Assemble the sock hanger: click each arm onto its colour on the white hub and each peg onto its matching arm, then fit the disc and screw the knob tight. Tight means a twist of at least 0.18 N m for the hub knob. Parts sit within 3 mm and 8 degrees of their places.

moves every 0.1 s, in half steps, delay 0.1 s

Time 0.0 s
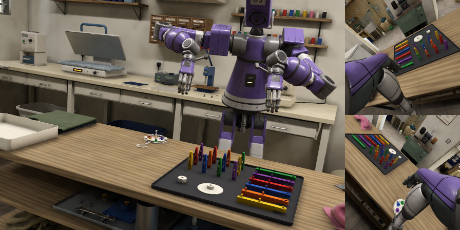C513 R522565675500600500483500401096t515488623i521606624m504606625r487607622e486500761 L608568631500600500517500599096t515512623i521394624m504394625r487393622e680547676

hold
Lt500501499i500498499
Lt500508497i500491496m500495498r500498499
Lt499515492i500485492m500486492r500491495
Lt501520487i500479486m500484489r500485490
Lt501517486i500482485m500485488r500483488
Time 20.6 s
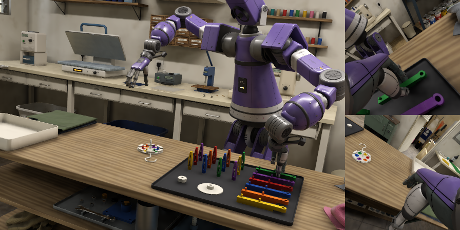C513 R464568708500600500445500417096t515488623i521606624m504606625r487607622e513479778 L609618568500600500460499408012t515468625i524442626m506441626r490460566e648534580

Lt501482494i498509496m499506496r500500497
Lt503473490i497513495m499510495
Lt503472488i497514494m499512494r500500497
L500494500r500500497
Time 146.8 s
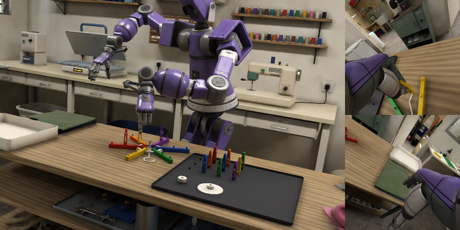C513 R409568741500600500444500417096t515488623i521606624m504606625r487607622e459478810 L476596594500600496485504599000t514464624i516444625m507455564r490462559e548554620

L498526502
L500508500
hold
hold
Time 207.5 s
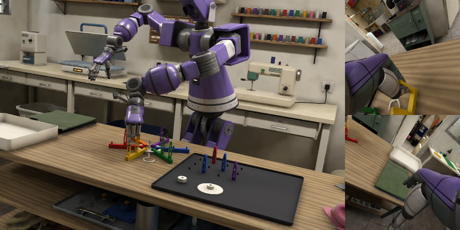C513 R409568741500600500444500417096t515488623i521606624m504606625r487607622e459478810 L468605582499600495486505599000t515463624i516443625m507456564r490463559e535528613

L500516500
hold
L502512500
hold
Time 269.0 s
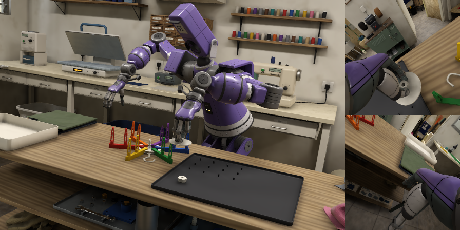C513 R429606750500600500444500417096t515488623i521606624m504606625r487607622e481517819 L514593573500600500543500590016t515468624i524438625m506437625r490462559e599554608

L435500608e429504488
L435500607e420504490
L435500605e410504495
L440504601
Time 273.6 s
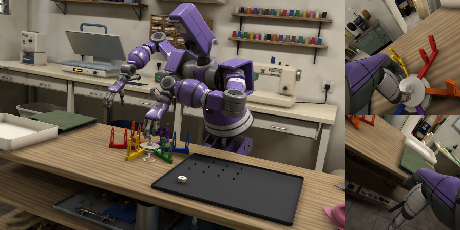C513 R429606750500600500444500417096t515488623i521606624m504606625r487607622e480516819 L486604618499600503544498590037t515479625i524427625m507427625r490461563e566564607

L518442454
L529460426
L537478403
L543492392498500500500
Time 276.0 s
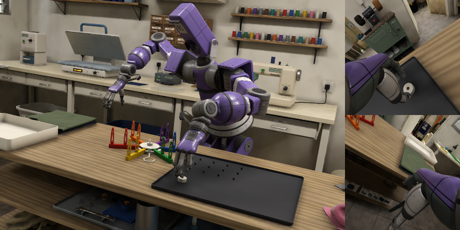C513 R429606750500600500444500417096t515488623i521606624m504606625r487607622e480516819 L519613538500600500543500590037t515479625i524427625m507427625r490460566e589560606

L500528502
L500522500
L498512500
L498504500
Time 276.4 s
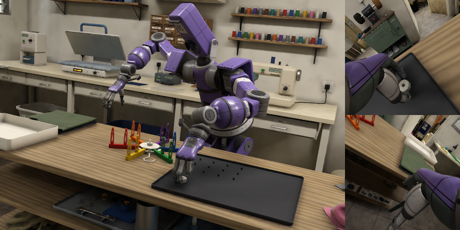C513 R429606750500600500444500417096t515488623i521606624m504606625r487607622e480516819 L519618538499600500543500590037t515479625i524427625m507427625r490460566e588562606

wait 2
Lt500494500i500504500m500504500
hold
Lt500494499i500504500m500504500
Lt500495500i500504500m500505500
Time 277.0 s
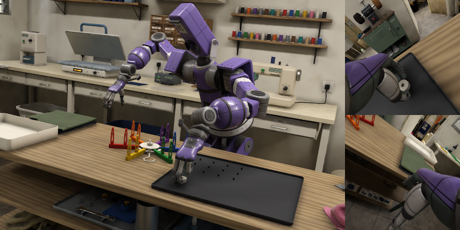C513 R429606750500600500444500417096t515488623i521606624m504606625r487607622e480516819 L518618538499600500543500590030t515475625i524430625m507430625r490460566e588562606

Lt500496500i500504500
Lt500501500i500504500m500499500
Lt500499500i499500500m500501500
Lt501485496i499505499m499507498r500500499
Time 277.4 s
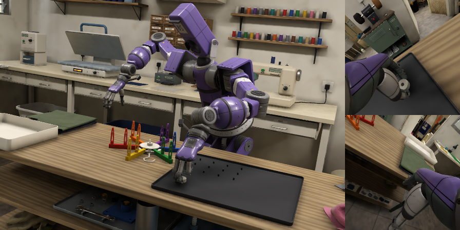C513 R429606750500600500444500417096t515488623i521606624m504606625r487607622e480516819 L518618538499600500543500590025t515473625i524434625m507433625r490460566e588562606

Lt503474492i498510497m499512496r500500497
Lt502478493
L500496500t502476491i498512496m500513495r500500497
L500490500r500500497
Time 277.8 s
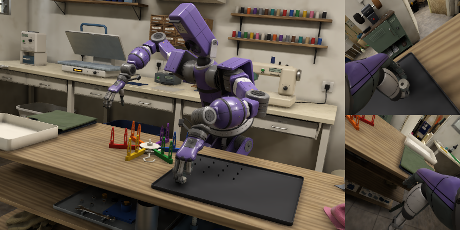C513 R429606750500600500444500417096t515488623i521606624m504606625r487607622e480516819 L518618538499600500543500590022t515470624i523434625m506433625r490460563e588562606

L500480500t502477492
L500474500r500500497
L500478500
L502488500r500499497
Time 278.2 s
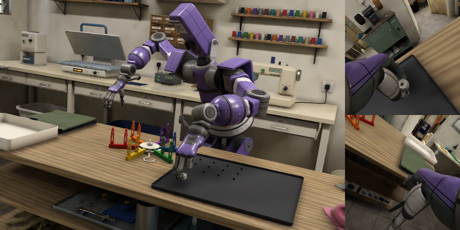C513 R429606750500600500444500417096t515488623i521606624m504606625r487607622e480516819 L518615538499600500543500590021t515470624i523435625m506433625r490460560e589561606

hold
L500500500
Lr500499499
Lr500504501
Lr500504501
hold
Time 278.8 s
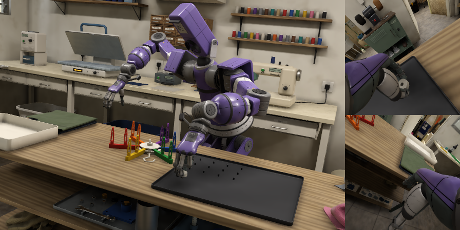C513 R429606750500600500444500417096t515488623i521606624m504606625r487607622e480516819 L519613538499600500543500590021t515470624i523435625m506433625r490459557e589560606

Lr500501501
hold
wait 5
L499480504
L496458511500496500500
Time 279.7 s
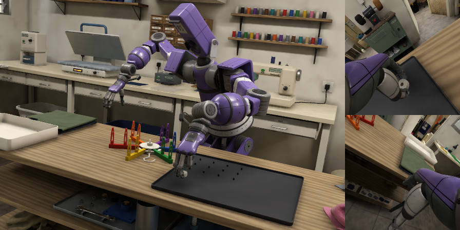C513 R429606750500600500444500417096t515488623i521606624m504606625r487607622e480516819 L519613538499600500543500590021t515470624i523435625m506433625r490463559e589560606

L489442527500488500500
L482436546500482500500
L473442564500476498500e496478497
L466452579500470498500e485480495
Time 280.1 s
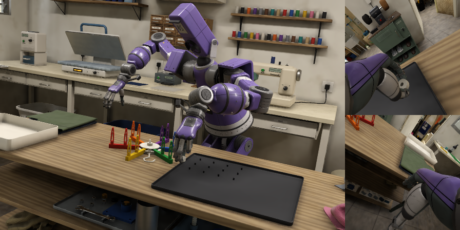C513 R429606750500600500444500417096t515488623i521606624m504606625r487607622e480516819 L516600545499600500533501594021t515470624i523435625m506433625r490463559e590557606

L463466587500466500500
L462478591500466500500
L462488593502464498500
L460496593502464498500
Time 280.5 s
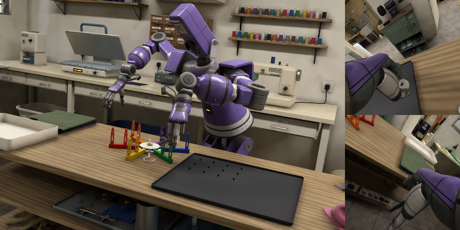C513 R429606750500600500444500417096t515488623i521606624m504606625r487607622e481516819 L508594564499600499509501600021t515470624i523435625m506433625r490463559e586555605

L460500593502464498500
L461502595502464498500e424502503
L461502595502466498500e426484506
L459500594500466498500e421468509
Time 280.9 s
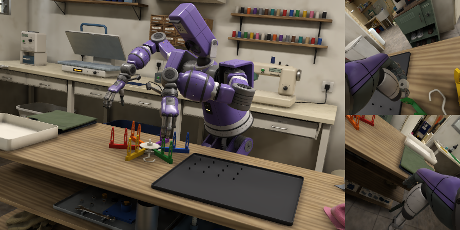C513 R429606750500600500444500417096t515488623i521606624m504606625r487607622e481516819 L500594584499600500482500598021t515470624i523435625m506433625r490463559e572556605

L459500594500464498500e416446514
L462502593502464498500e419428521
L464506589502466500500e418434528
L465512585502466500500e417456534
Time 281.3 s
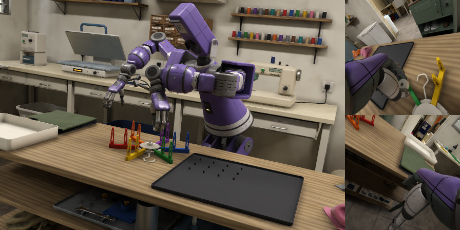C513 R429606751500600500444500417096t515488623i521606624m504606625r487607622e480516819 L491594604500600500457500590021t515470624i523435625m506433625r490463559e555546608

L472528570502474498500e434474531
L479540551502482498500e451484526
L487546528500488500500e466494519
L496544510e484496509
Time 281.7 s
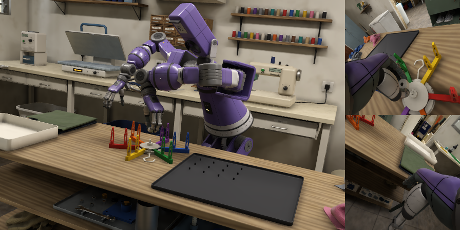C513 R429606751500600500444500417096t515488623i521606624m504606625r487607622e480516819 L486600618500600500442500581021t515470624i523435625m506433625r490463559e541539614

L500528500e495496503
L500508500
hold
L500500500
R500498500
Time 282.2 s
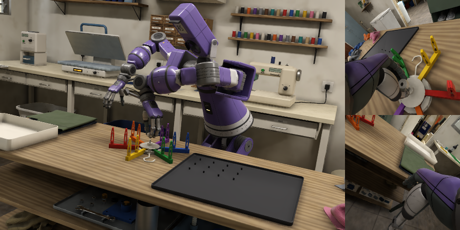C513 R429606750500600500444500417096t515488623i521606624m504606625r487607622e480516819 L485605618500600500441500581021t515470624i523435625m506433625r490463559e538538616

R500482500
R500464500
R500450500
R500446500
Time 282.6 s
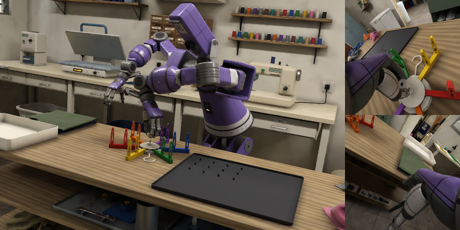C513 R429601750500600500444500417096t515488623i521606624m504606625r487607622e483515820 L485605618500600500441500581021t515470624i523435625m506433625r490463559e538538616

R500464500
hold
hold
hold
hold
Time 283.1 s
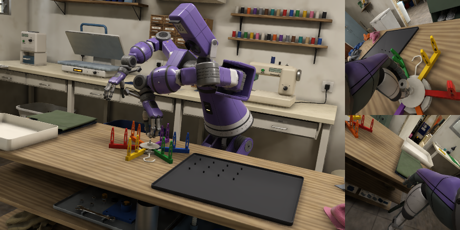C513 R429594751500600500444500417096t515488623i521606624m504606625r487607622e486514821 L485605618500600500441500581021t515470624i523435625m506433625r490463559e538538616

Ri499500500m500493500r500499500
Ri497500500m500467494r500480501
Ri495500500m501445473r501448487
Rm502450457r502438457
Ri497500500m502474462r502460447
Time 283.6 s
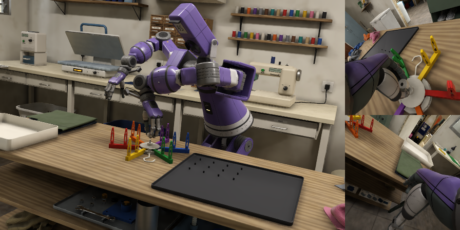C513 R429595751500600500444500417084t515488623i518605624m504570617r488580621e486514821 L485605618500600500441500581021t515470624i523435625m506433625r490463559e538538616

Rm501492479
Rr501499488
Rm500500495r500500495
R500498498t500502501i500493502m500500496r500500497
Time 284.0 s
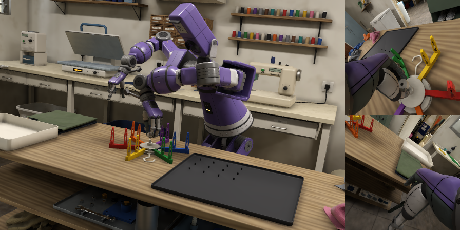C513 R429595751500600500444500417071t515488623i515605624m506543578r490540569e486514821 L485605618500600500441500581021t515470624i523435625m506433625r490463559e538538616

R498484487498502498500t500508501i500488501
R493472472499502496500t500512501i500485501
R487476445497506493500t500513501i500489500
R486488418493508493500i500489500
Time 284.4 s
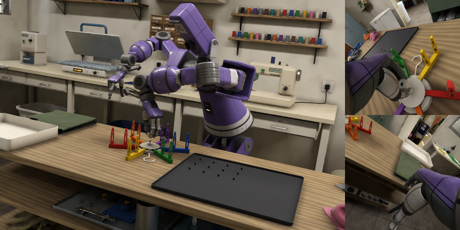C513 R429591748501600500443500418059t515494624i515592625m506543574r490540566e485514820 L485605618500600500441500581021t515470624i523435625m506433625r490463559e538538616

R488496403492510490500i500488500
R492498393492512488500t500503498i500490500e423516452
R497498390490514490500t500508499i500495500e426506436
R503500389490514490500t500511500i500498500e436484424
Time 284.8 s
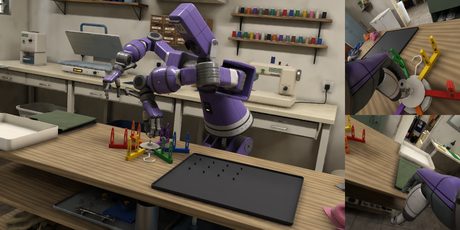C513 R427589728508600495437501422041t515504625i515578626m506543574r490540566e470517812 L485605618500600500441500581021t515470624i523435625m506433625r490463559e538538616

R511500390488512490500t500501500i500499500e450464412
R521500390488512490500t500507500i501490499m500500499r500500499e460458404
R530500396488512490500t500501500i500499500m500501500r501500500
R538500399486512489500t500505500r501500500
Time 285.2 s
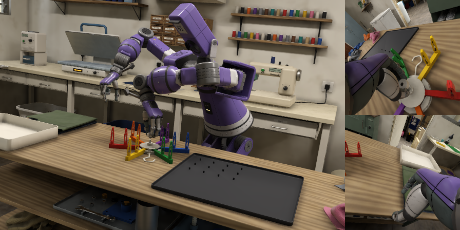C513 R429590703516598486430501429032t515512624i515574625m506543574r490540566e459510793 L485605618500600500441500581021t515470624i523435625m506433625r490463559e538539616

R546500400486514489500t500503500i499505500m500500501r500500501
R553502406487514492500r499500500
R558510409487512492500
R564520414487512492500e460546436
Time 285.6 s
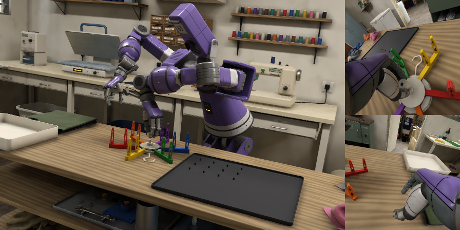C513 R439590682521595476423501436028t515517624i515576625m506544575r490540566e453508775 L485605618500600500441500581021t515470624i523435625m506433625r490463559e538538616

R569536418487512492500e454570435
R567548430487510492500e458582436
R558560445489508494500e463592445
R543566463492506497500e473590455
